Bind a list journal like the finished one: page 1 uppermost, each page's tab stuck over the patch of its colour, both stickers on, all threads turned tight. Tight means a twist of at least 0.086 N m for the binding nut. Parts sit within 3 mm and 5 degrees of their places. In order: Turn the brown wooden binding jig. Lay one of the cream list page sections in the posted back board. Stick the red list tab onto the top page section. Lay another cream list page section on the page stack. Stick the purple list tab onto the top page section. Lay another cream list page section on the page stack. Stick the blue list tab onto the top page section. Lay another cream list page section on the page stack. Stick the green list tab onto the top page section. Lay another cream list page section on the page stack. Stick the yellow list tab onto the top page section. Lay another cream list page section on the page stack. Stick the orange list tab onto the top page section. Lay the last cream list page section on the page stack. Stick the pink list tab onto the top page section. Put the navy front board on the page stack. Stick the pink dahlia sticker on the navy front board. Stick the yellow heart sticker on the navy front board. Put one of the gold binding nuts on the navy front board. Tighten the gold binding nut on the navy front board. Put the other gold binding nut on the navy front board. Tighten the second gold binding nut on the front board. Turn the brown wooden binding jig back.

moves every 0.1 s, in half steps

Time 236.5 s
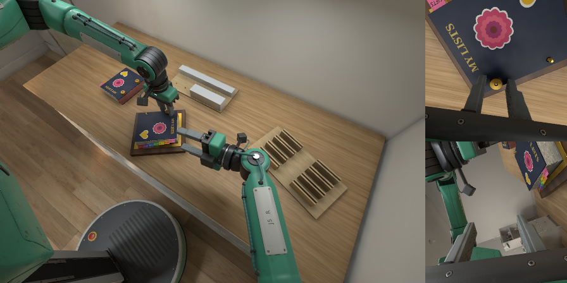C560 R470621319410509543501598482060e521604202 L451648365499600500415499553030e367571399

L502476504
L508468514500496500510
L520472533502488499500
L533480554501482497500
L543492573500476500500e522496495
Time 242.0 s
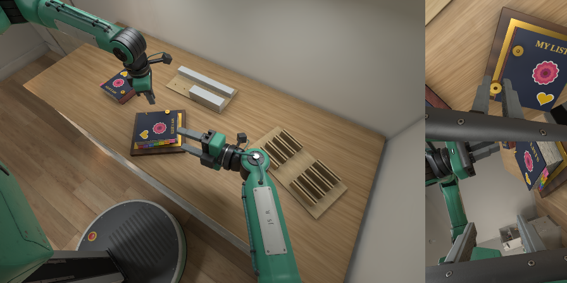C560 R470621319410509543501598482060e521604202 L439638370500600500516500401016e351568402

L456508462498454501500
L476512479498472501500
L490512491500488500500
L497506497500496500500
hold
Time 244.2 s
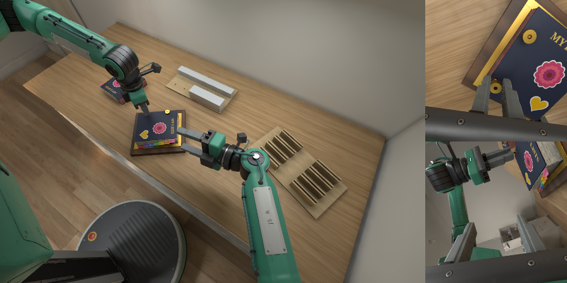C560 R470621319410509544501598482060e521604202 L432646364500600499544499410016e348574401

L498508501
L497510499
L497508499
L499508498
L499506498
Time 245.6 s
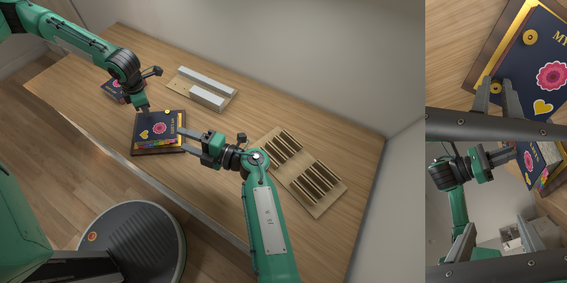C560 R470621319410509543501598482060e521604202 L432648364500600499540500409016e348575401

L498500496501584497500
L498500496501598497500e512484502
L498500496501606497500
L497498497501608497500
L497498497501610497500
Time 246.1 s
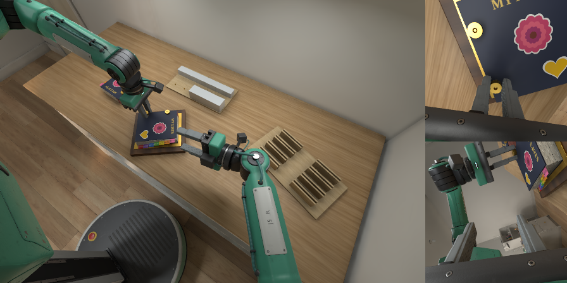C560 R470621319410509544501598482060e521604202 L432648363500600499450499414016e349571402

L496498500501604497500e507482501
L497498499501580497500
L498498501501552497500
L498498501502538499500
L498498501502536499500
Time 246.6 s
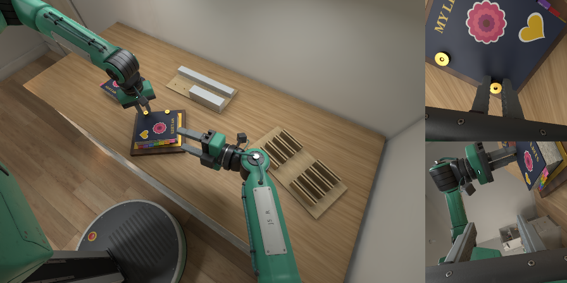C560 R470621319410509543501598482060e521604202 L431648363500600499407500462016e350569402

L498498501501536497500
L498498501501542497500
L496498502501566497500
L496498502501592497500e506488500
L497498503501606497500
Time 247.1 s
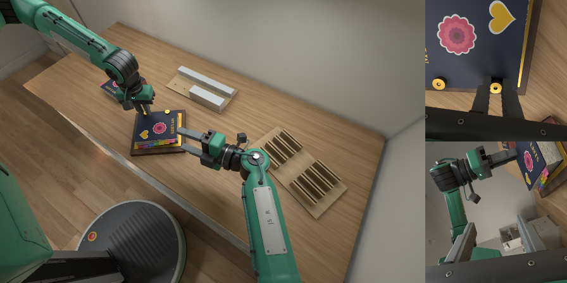C560 R470621319410509544501598482060e521604202 L430649363500600499401500516016e350567402

L497498503501608497500
L497498503502610495500e506486500
L500498504502608495500
L500498504500608496500
L502498504501606497500e505484502
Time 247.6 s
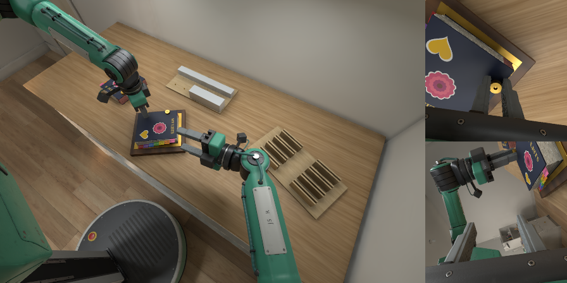C560 R470621319410509543501598482060e521603203 L430649363500600499460501592016e351564402

L502498504501594497500
L502498504501574497500
L501498502501544497500
hold
hold
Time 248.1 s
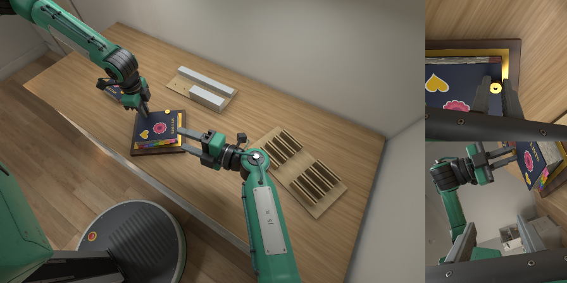C560 R470621319410509544501598482060e521604202 L430649364500600499514501599016e351561402

hold
L502498499500472500510
L502498499500440500509
L502500499501416502500e500510500
L501498497501402502500
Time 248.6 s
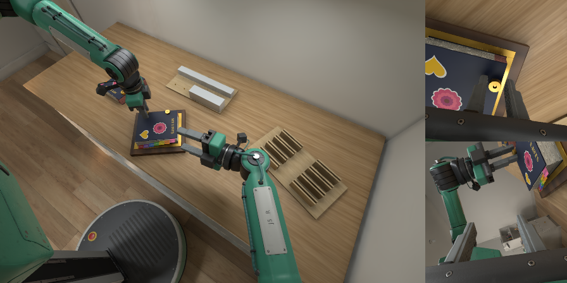C560 R470621319410509544501598482060e521604202 L430649364500600499477501597025e351563402

L501498497501396502500e500510500
L499500498499394503500
L502498499501394502500e500512500
L499498498501394502500
L498498496498394501500e496510500
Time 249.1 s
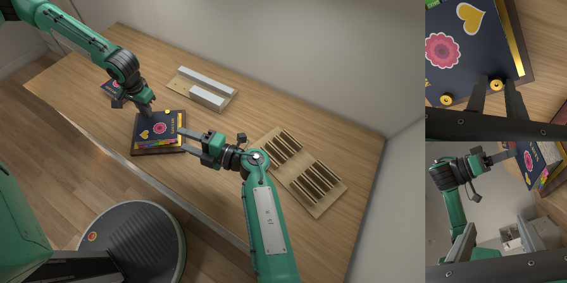C560 R470621319410509543501598482060e521604202 L431649364500600500407500537025e351566402

L497498499498394501500
L498498501501394502500
L497500499499396503500
L499500498499394503500e497514499
L500498500499394503500
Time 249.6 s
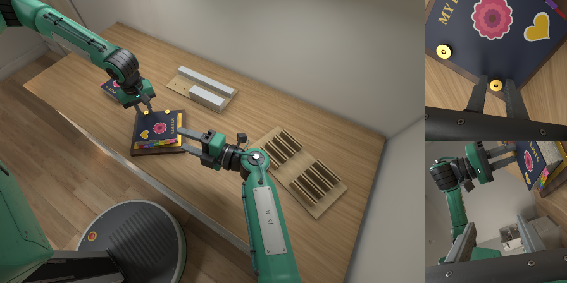C560 R470621319410509544501598482060e521604202 L431649364500600499418500443025e349570402

L499498498501396502500
L497500499501394502500e499514498
L499498498499394503500
L499498498499394503500
L497498499499396503500e499512498
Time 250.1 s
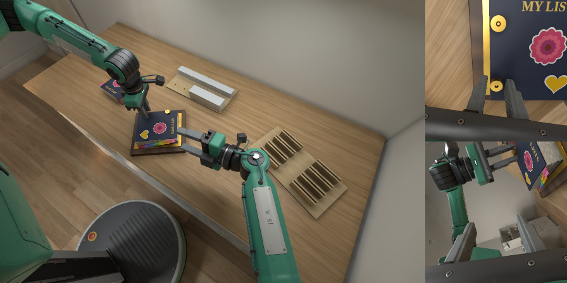C560 R470621319410509543501598482060e521604202 L431649364500600500500500400025e348574401

L497498499501394502500
L499498498501396502500
L499500498499394503500e497518497
L499500498498394501500
L497498499500394500500e497512497
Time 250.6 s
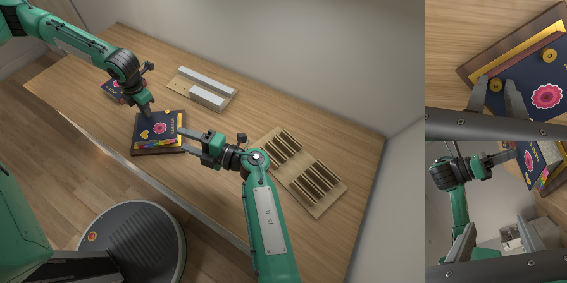C560 R470621319410509544501598482060e521604202 L431649364500600499583500444025e347578401

L497498499501394502500
L499498498499396503500
L499500498499394503500e498518496
L500498500501398502500
L497498499501408502500
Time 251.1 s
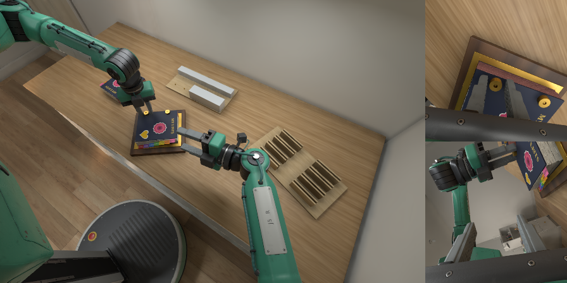C560 R470621319410509543501598482060e521604202 L431649364500600499596501527025e346581400

L497498499500432500489e499506498
L497500499500486500500
L500498500499542498500
L500498500501580497500
L500498500501598497497
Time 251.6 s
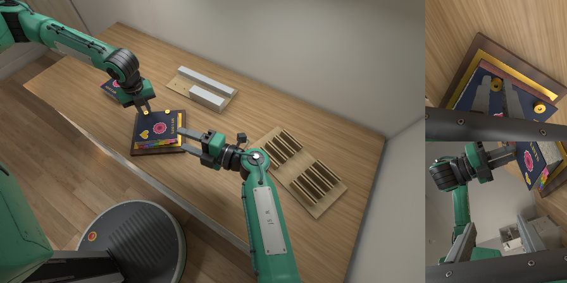C560 R470621319410509543501598482060e521604202 L431649364500600499594500534016e345581400

L499498498501604497500e508484503
L499498498501606497500
L499498498501608497500
L499498498501606497500e508484503
L497498499501606497500
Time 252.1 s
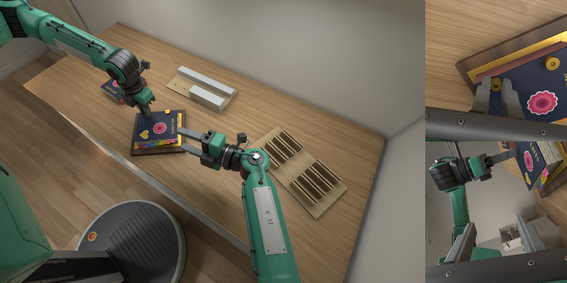C560 R470621319410509543501598482060e521604202 L431649364500600500581500441016e347577401

L497498499499606498500
L497498499499606498500e508480503
L497498499501606497500
L498498501501606497500
L498498501501600497500
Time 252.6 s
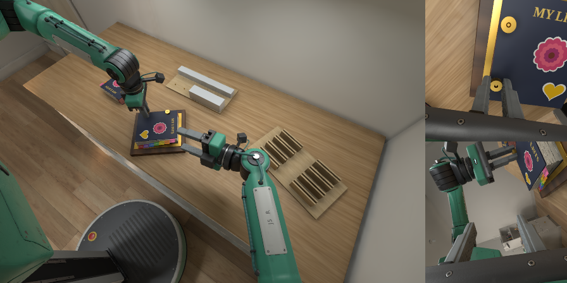C560 R470621319410509544501598482060e521604202 L431649364500600499506499400016e348573401

L498498501501576497500
L498498501502550499500e507490501
L498498501500538500500
L498498501500534500500
L498498501502534499500
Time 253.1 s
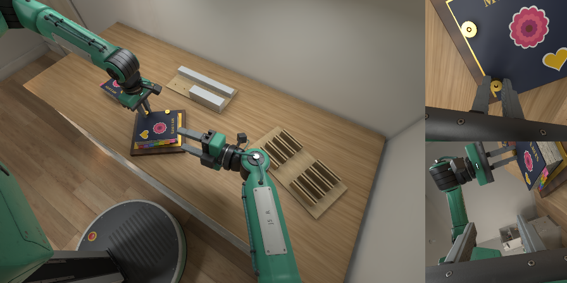C560 R470621319410509543501598482060e521604202 L431649363500600499448499415016e349571402

L498498501502540499500
L498498501501564497500
L498498501501590497500e507484501
L498498501501604497500
L498498501501606497500
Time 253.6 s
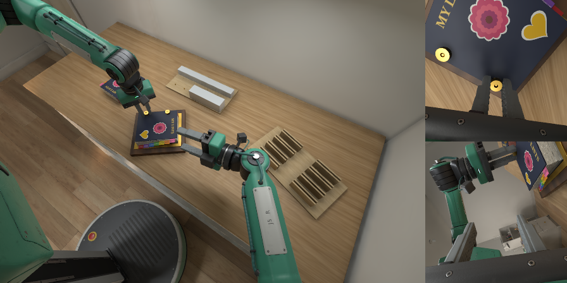C560 R470621319410509544501598482060e521604202 L431649363500600499406500465016e349568402

L498498501501606497500
L498498501501606497500e507484501
L500498500501608497500
L500498500501606497500
L500498500501606497500e507486501
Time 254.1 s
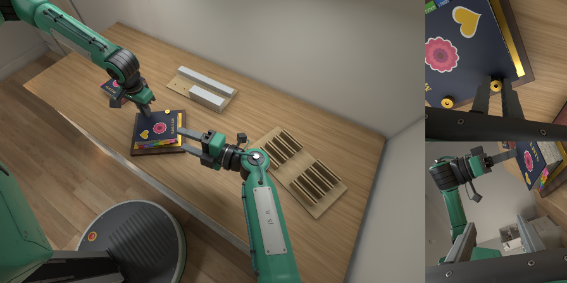C560 R470621319410509543501598482060e521604202 L431649363500600499418500558016e351565402

L500498500500602496500
L500498500501576497500
L500498500501552497500
L500498500501538497500
L500498500501534497500
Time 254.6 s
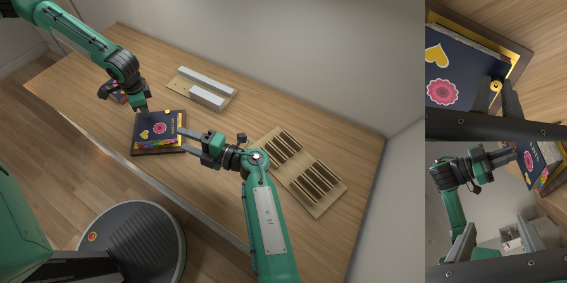C560 R470621319410509543501598482060e521604202 L431649364500600499470501596016e352563402

L500498500501534497500e506492500
L500498500499536498500
L500498500499548498500
L500498500501556497500
L500496500502540499500
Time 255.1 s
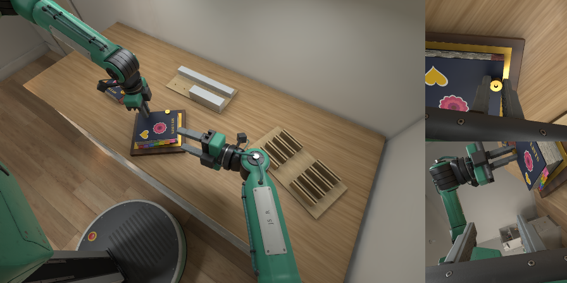C560 R470621319410509543501598482060e521604202 L431649364500600499511501599016e352562402

hold
hold
hold
L500498500500470500509
L500498500500440500500
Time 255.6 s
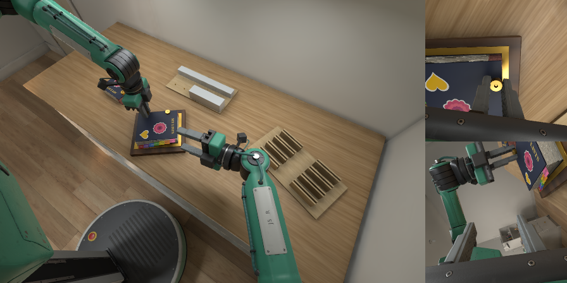C560 R470621319410509543501598482060e521604202 L431649364500600499510501599022e352562402

L497498499500416500500e496508500
L497498497498402501500
L499498498499396503500
L499500498499394503500e502510499
L499498498501394502500
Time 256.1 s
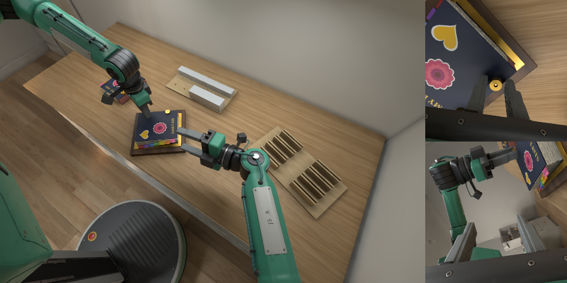C560 R470621319410509543501598482060e521604202 L431649364500600499437501578025e351564402

L499496498501394502500
L497498499501394502500
L497500499499394503500e496514500
L497500499499394503500
L498498501499394503500
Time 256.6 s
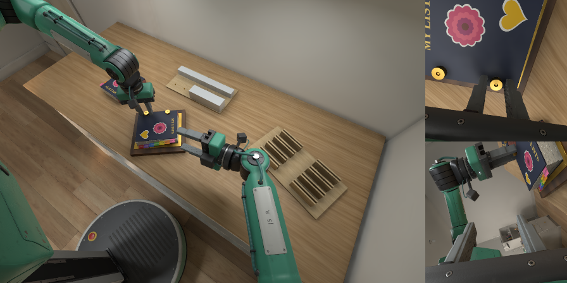C560 R470621319410509544501598482060e521604202 L431649364500600499402500481025e350568402

L499498498501394502500e497514499
L499498498501394502500
L499498498499394503500e504508498
L497500499499394503500
L500498500501394502500
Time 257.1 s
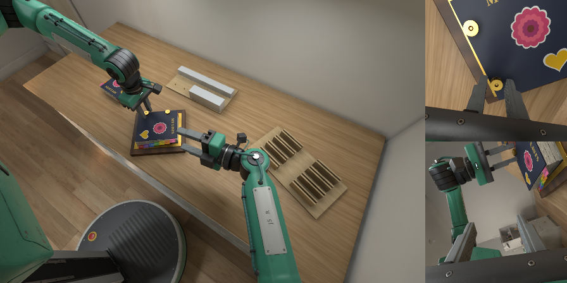C560 R470621319410509543501598482060e521604202 L431649364500600500461500408025e349571402

L499498498501396502500
L497500499499394503500e497512499
L497500499498394501500
L499498498500394500500
L499498498501394502500
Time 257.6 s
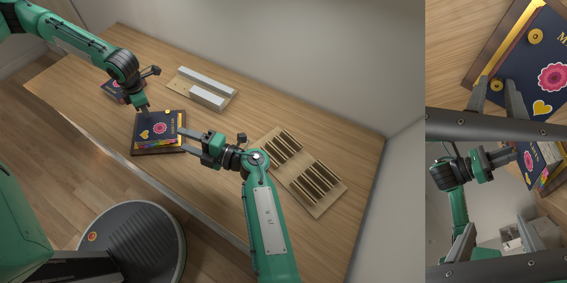C560 R470621319410509544501598482060e521604202 L431649364500600499546499411025e347575401

L497498499499396503500e498516496
L499498498499394503500
L499498498499394503500e499510498
L499500498501394502500
L497500499501394502500
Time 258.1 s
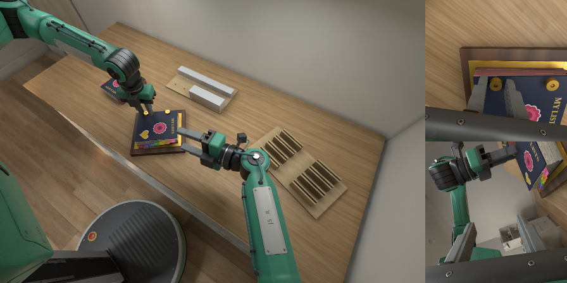C560 R470621319410509543501598482060e521604202 L431649364499600499600501498025e346579400

L497498499500398500500
L498498501500408500500e497512497
L499498498500430500489
L499498498500486500500
L499498498500542500500
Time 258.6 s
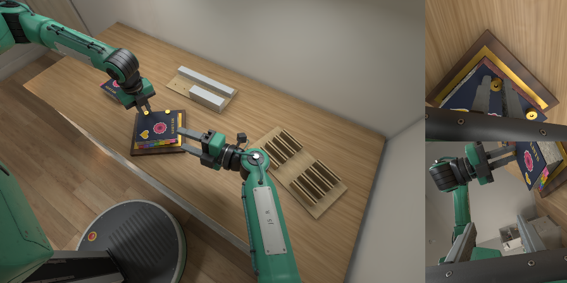C560 R470621319410509543501598482060e521604202 L431649364500600499581500558016e345582400

L499498498499580498500
L499498498501600497497e506482504
L499498498501604497500
L497498499501606497500
L497498499501606497500e508484503
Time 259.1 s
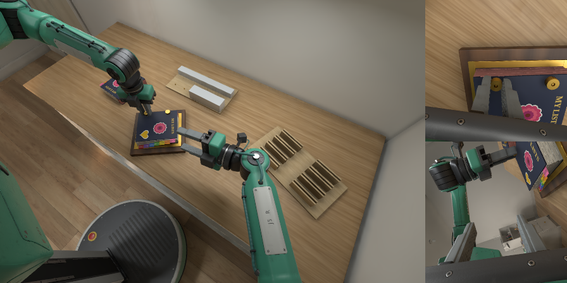C560 R470621319410509543501598482060e521604202 L431649364500600499597500476016e346579400

L497498499501606497500
L497498499499606498500
L497498499499606498500e510482503
L497498499501606497500
L497498499501606497500
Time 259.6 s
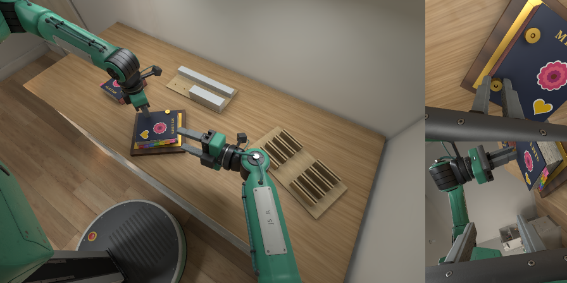C560 R470621319410509544501598482060e521604202 L431649364500600499534499406016e348574401

L497498499501606497500
L497498499501606497500e507486501
L497498499501606497500
L498498501502606499500
L498498501502606499500e510484503
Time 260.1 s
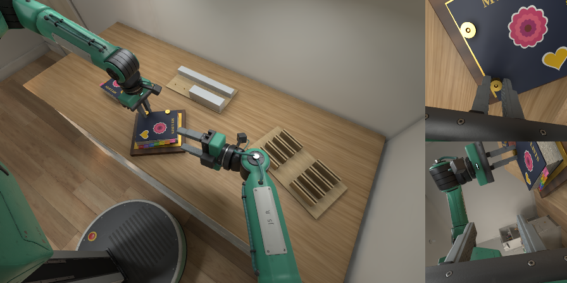C560 R470621319410509543501598482060e521604202 L431649363500600499449499414016e349571402

L498498501501606497500
L498498501501606497500
L498498501501604497500e505484502
L498498501501606497500
L498498501501606497500
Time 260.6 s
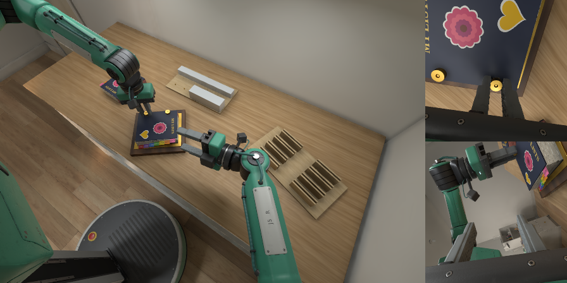C560 R470621319410509543501598482060e521604202 L431649363500600499400500503016e350567402

L498498501501608497500e507484501
L498498501500606496500
L498498501500604496500
L500498500501608497500
L500498500501608497500e509486501
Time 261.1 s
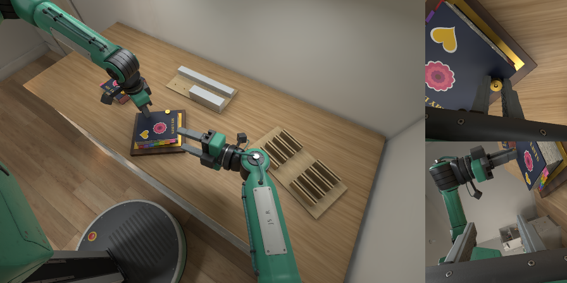C560 R470621319410509544501598482060e521604202 L431649363500600499439501579016e351564402

L500498500500604496500
L500498500500590496500
L500498500501574497500
L500496500502542499500e504492500
Re500502504
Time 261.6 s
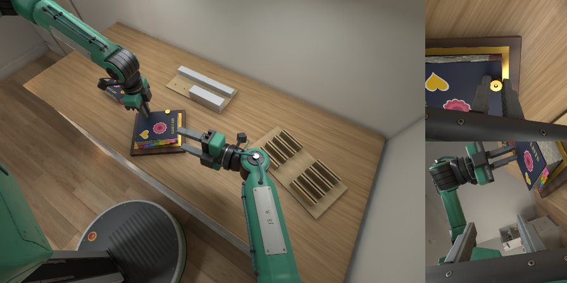C560 R470621319410509543501598482060e521603203 L431649364500600499517501599016e352562402

Le504496500
hold
hold
L499498498500472500509
L499498498500440500500
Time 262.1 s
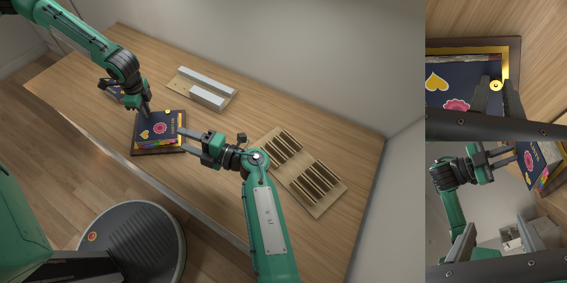C560 R470621319410509543501598482060e521604202 L431649364500600500510500599025e353561402

L497498499498416501500e494508500
L497498499499400503500
L497498499501396502500
L499500498501394502500
L499500498499392503500e500510500
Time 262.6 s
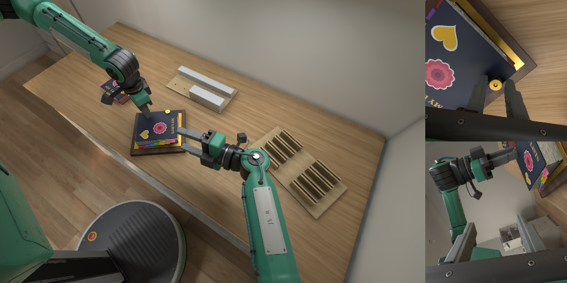C560 R470621319410509544501598482060e521604202 L431649364500600499430501571025e351565402

L500498500499392503500
L497498499501394502500
L497498499501394502500
L497498499499392503500e497510499
L497498499499392503500
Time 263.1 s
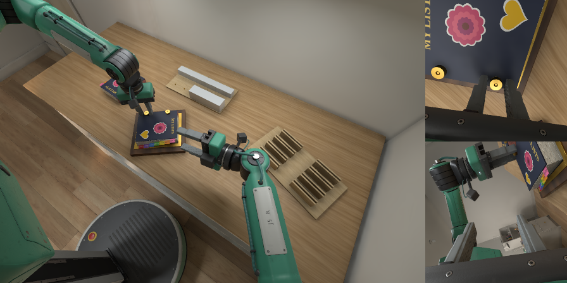C560 R470621319410509544501598482060e521604202 L431648364500600499402500480025e350568402

L499498498501392502500
L499500498501394502500
L500498500499394503500e497514499
L497500499499394503500
L497498499501392502500
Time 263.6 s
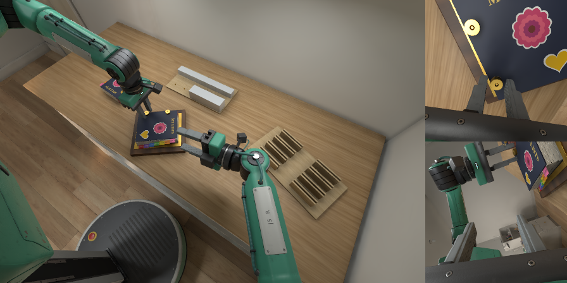C560 R470621319410509543501598482060e521604202 L431649364500600499463499407025e349572402

L499498498501392502500e497512499
L499500498499394503500
L499498498498392501500
L497500499500392500500e497514497
L497498499501392502500
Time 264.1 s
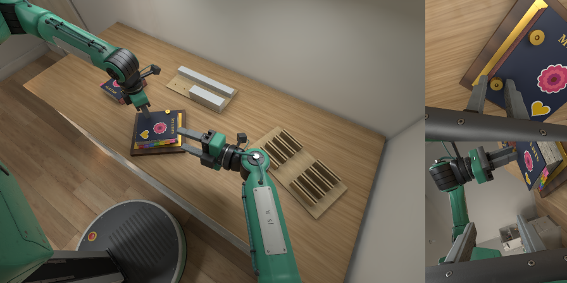C560 R470621319410509543501598482060e521604202 L431649364500600499558499418025e347575401

L499498498499394503500
L499498498499392503500
L497498499499394503500e498516496
L497500499501396502500
L499500498500406500500e499508498
